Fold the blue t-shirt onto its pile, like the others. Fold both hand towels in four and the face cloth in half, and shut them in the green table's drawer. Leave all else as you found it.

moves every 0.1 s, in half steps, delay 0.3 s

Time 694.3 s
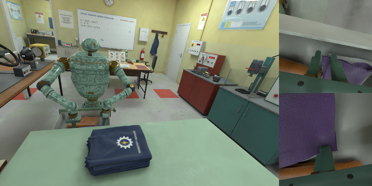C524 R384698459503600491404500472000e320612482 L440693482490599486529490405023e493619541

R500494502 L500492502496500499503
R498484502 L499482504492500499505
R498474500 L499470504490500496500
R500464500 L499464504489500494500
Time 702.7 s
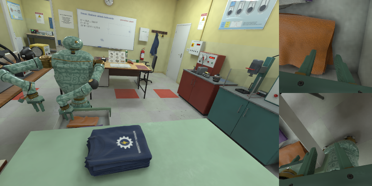C524 R318662463522598500403521508040e239594486 L363693485520598506402520499043e411605506

L514508500496482501500
L512510500496484499500
L508510499496488499500
L504514499
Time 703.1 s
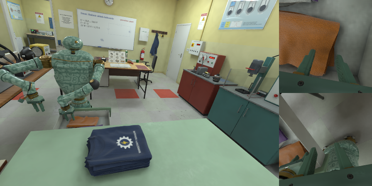C524 R318662463522598500403521508040e239594486 L365694484519598506402520491047e413606506

L502516500500498502503
L500514502
L500508500
L500504500
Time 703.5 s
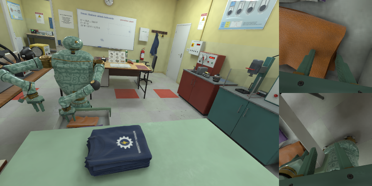C524 R317662463522598500403521508040e239594486 L367697484519598505403519484047e415608507

hold
hold
L500500500500500500497
L500500500500500500496
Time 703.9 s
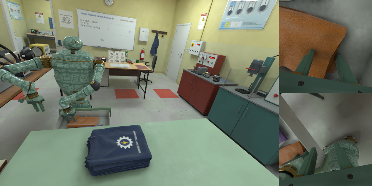C524 R317662463522598500403521508040e239594486 L367699484518598505403519484050e414610508

hold
L500500502500500500503
hold
hold
L502498500500500498493
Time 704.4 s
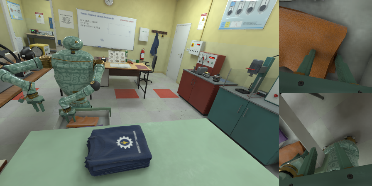C524 R318662463522598500403521508040e239594486 L367699484518598506403519484046e414610508

L504498501500500498490
L506498501500500498500
L506500503500500498494
L506500503501500496500
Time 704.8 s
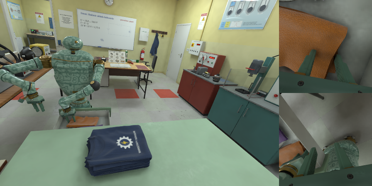C524 R318662463522598500403521508040e239594486 L367698484519598506403520484039e414610508

L504498501501500496495
L504498501
L504498501500500498495
L506498501
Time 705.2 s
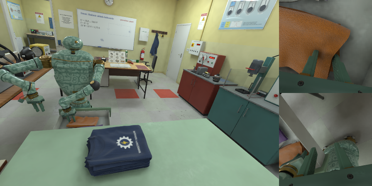C524 R318662463522598500403521508040e239594486 L368698484521598506404522484028e414609508

L504498501500500498495
L506500503501500496500
L506500503501500496495
hold
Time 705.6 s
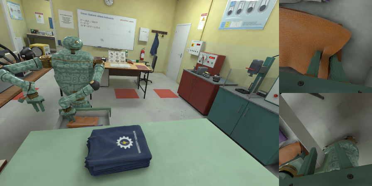C524 R317662463522598500403521508040e239594486 L369698484523597506404523484018e414609507

L504498501500500498495
L506498501501500496500
L506498503501500496494
L506500503
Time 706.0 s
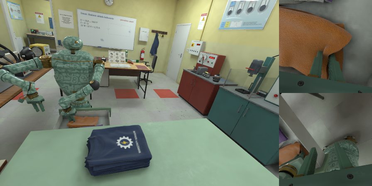C524 R317662463522598500403521508040e239594486 L370698485525597507405525484013e413608507

L506500501500500498495
L506498501501500496495
L504498503501500496495
hold
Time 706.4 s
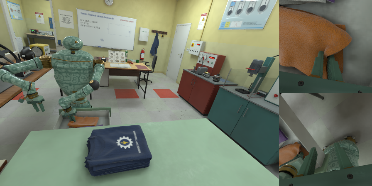C524 R317662463522598500403521508040e239594486 L371698485527596507405527484010e413608507

hold
hold
hold
hold
L504488501500498502500
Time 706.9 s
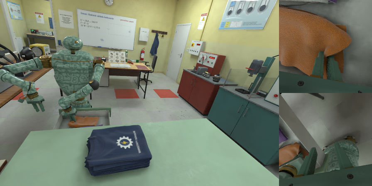C524 R317662463522598500403521508040e239594486 L372698485529596508406529484009e412608507

R500498500500498500500 L510474502
R502498500 L516460503499500504500
R502500500500498502500 L519452505499500504500
R504500501498496502500 L523448506499500504500
R504498501498496502500 L525450506499500504500
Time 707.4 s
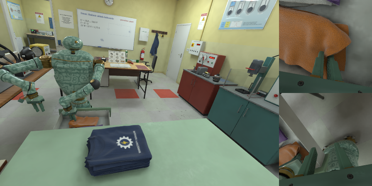C524 R318662463522598501403521507040e239594486 L373694485527596507405528484009e415606507

R506498503500496502500 L527454507499500506500
R508498503500496502500 L529456507499498506500
R515500505498494502500 L533458508499498506500
R521500508497494504500 L535460508499498506500
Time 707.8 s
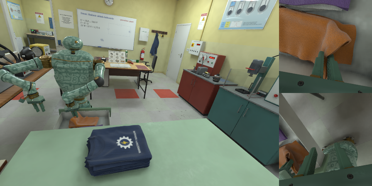C524 R318662463520598500402520505040e240594485 L378684486524597506404525484009e424598506

R527500511497492504500 L539460511499498508500
R531500511497492504500 L541462511499498508500
R534502514497492504500 L543464511499498508500
R538502515498494502500 L543464509497498508500
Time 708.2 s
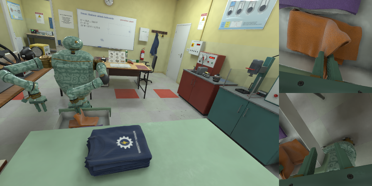C524 R322662464518598500402518500040e243595483 L385675488519598505403520483009e434592509

R540502517498494502500 L545468512497498508500
R538502517498492502500 L545470512499498508500
R536502516497492504500 L547472512499498508500
R534502514497492504500 L547474512499498508500
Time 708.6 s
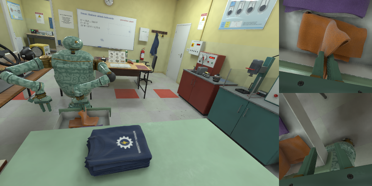C524 R329663467517599499402517495040e249596479 L394667490513599503403513481009e447587515

R534504514497492504500 L545476512496498510500
R534504516498492502503 L545476512496498510500
R536506516496492501500 L549478512498498510500
R536506516495494503500 L549478512498498510500
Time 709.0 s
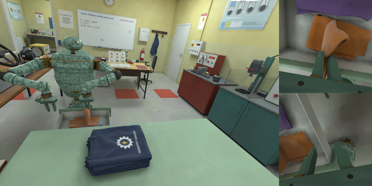C524 R337663470514599498402514488040e257597476 L404662493506600502402507480009e458583525

R535508518497494504500 L549480512498498510500
R535508518498492502500 L549480512498498510500
R535510518496492501500 L551482513497498508500
R537510519495492503500 L553482513497498508500
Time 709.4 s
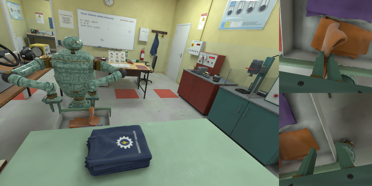C524 R344665473512599497402511483043e266598473 L414657495499600499402499478009e468581537

R537510519495492503500 L552486515498498510500
R537510519498492502500 L550488515498498510500
R530510515498494502500 L543490511499498508500
R522506512498496502500 L531492507499498506500
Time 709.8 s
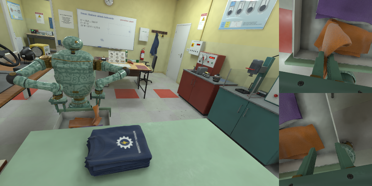C524 R352667477510599495403509477043e275599472 L425653497492600497403492477009e475580550

R511504508 L515496505
hold
hold
hold
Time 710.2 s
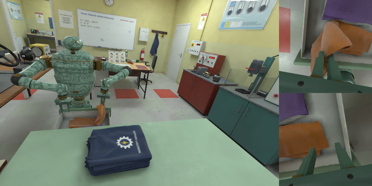C524 R358669479509599494404507473043e283601472 L433652500487599496404486476009e478580560

hold
hold
hold
R500500502
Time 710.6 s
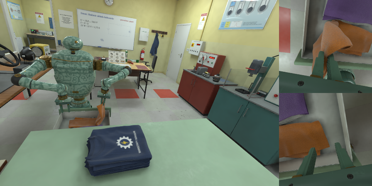C524 R358669480509599494404507473043e284601472 L433652500487599496404486476009e478580561

R503508505502500500500
R506520511
R509534516506498503500
R511542520508498503500
R509548520508500503500
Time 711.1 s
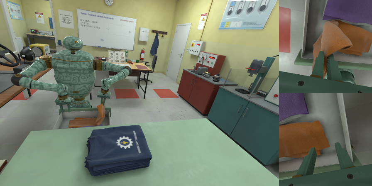C524 R358670480509599494404507473043e284601472 L433652500487599496404486476009e478580561

R507548519506500503500
R505550519508500503500
R505550517508500503500
R504550515508500503500
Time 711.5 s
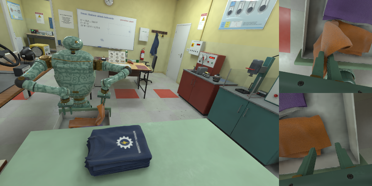C524 R360679484507600499404506473043e288607473 L433652500487599496404486476009e478580561

R502548514508500501500
R500540512506500501500
R501528508504500501500
R501514506
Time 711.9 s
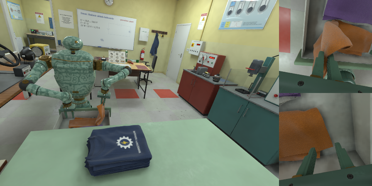C524 R362690487504600505404505473043e291613476 L433652500487599496404486476009e478580561

hold
hold
hold
R500502500
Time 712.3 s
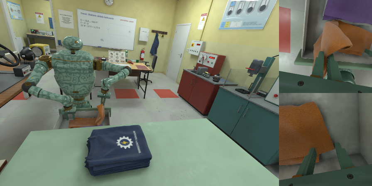C524 R362696489503600508404505473043e292617478 L433652500487599496404486476009e478580561

R500506500
R498510500
R498512500
R498512500
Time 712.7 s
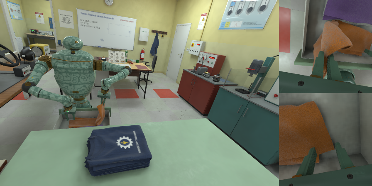C524 R362697489503600508404505473043e292618479 L433652500487599496404486476009e478580561

R500512500
R500510500
R500506502
hold
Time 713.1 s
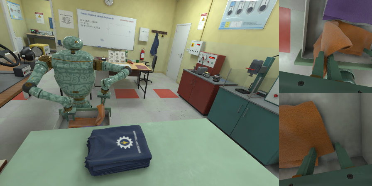C524 R361699489503600508404505473043e292619479 L433652500487599496404486476009e478580561

R498502500
R498500500
hold
R500500500500500500494
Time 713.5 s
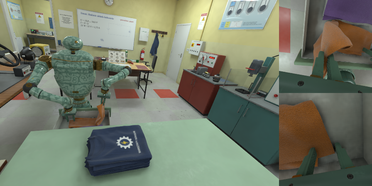C524 R361700489503600508404505473043e293620480 L433652500487599496404486476009e478580561

hold
R502500502500500498494
R504500503
R504500503500500498494
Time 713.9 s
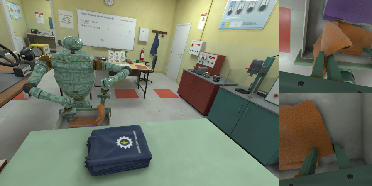C524 R361701489504600508404506473037e292620480 L433652500487599496404486476009e478580561

hold
R502500500500500498496
R504500501
R504500501500500498495
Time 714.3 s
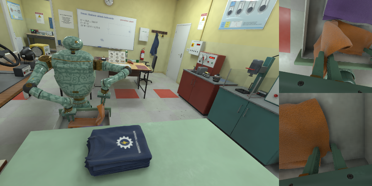C524 R362701489505600508404507473026e292620480 L433652500487599496404486476009e478580561

R504498503
R502498502500500498495
R502500500
R502500500500500498496
